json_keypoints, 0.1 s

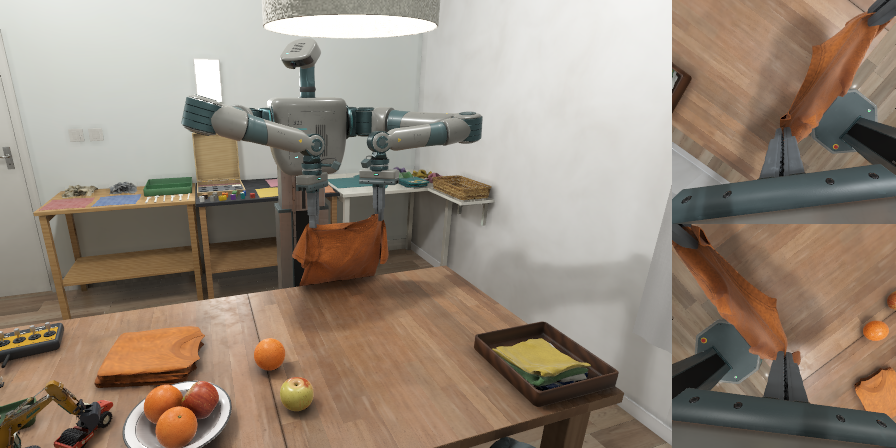R 455 -75 279, 9 0 -100, 72 -69 7, 2. L 451 159 281, 9 0 -100, -69 -72 -6, 3. Base. Camera 1723 -375 712, -91 27 -32, 28 96 0
{"right": {"points": [443.7, -75.0, 398.4, 446.9, -67.3, 278.1, 463.0, -82.9, 279.7]}, "left": {"points": [440.1, 158.9, 400.1, 442.8, 150.9, 279.9, 458.5, 167.2, 281.3]}, "base": [0.0, 0.0, 0.000]}

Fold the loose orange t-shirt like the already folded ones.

{"right": {"points": [445.7, -75.4, 393.9, 451.2, -68.7, 273.8, 465.5, -82.6, 275.3]}, "left": {"points": [442.9, 158.5, 396.4, 446.9, 150.8, 276.1, 463.0, 167.5, 277.8]}, "base": [0.2, 0.1, 0.000]}
